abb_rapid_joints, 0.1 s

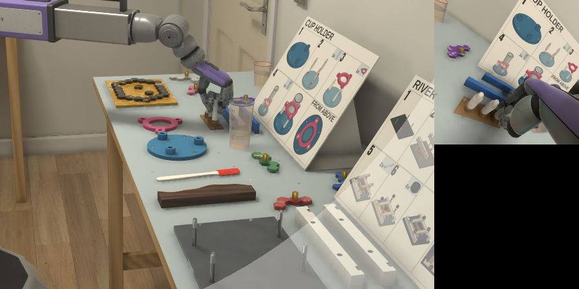R joints 12 90 177 11 -54 -19, 804 -120 53, 0 -1 -100, 100 5 0, 8, tips 15 35 121, 24 58 122, 6 58 123, -9 30 75, -18 31 67. Torso joints 600. Base. Camera 818 -1889 659, 0 93 -37, 100 2 4
MoveAbsJ [12.3,90.3,176.6,10.8,-54.4,-18.5], vmax, fine, tool0;
g_MoveTo 8.2;
Set_thumb [15.3,34.8,121.3];
Set_index [23.9,58.0,122.0];
Set_middle [6.2,57.9,122.6];
Set_ring [-8.5,30.4,75.4];
Set_little [-17.5,31.3,67.2];
Set_torso [600.1];
Set_base [0.0,0.0,0.0];

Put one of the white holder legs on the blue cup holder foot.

MoveAbsJ [12.3,91.6,176.5,10.6,-55.7,-18.2], vmax, fine, tool0;
g_MoveTo 0.0;
Set_thumb [16.1,45.3,117.8];
Set_index [23.0,52.9,121.2];
Set_middle [6.1,52.4,120.5];
Set_ring [-8.5,29.4,71.4];
Set_little [-16.1,30.9,63.2];
